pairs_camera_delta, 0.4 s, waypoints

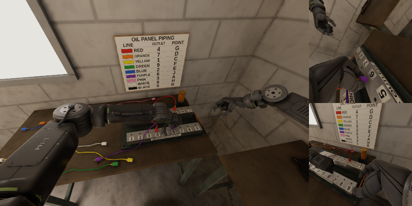R 307 45 541, -57 74 35, -28 -58 77, 17, tips 13 19 104, 13 60 105, 5 36 62, -8 34 56, -18 33 50. L 102 130 616, -8 53 84, -97 15 -18, 3, tips 8 -29 104, 13 -50 106, 6 -38 53, -8 -36 47, -18 -35 43. Base. Head 0 42. Camera 572, 0 -74 -67

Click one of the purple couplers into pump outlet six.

R: position x=+0 y=+0 z=+1 rotation rx=-0.1 ry=+0.0 rz=+0.0 grip=-1 thumb thumb_x=+0 thumb_y=+0 thumb_z=+0 index index_x=+0 index_y=-1 index_z=+0 middle middle_x=+0 middle_y=+0 middle_z=+0 ring ring_x=+0 ring_y=+0 ring_z=-1 little little_x=+0 little_y=+0 little_z=+0 | L: position x=-3 y=+9 z=+8 rotation rx=-0.4 ry=-0.4 rz=+0.3 grip=-3 thumb thumb_x=+8 thumb_y=-33 thumb_z=-17 index index_x=+7 index_y=+34 index_z=-19 middle middle_x=+0 middle_y=+0 middle_z=+0 ring ring_x=+0 ring_y=+0 ring_z=+0 little little_x=+1 little_y=+0 little_z=+1 | base forward=+0 left=+0 turn_left=+0.0
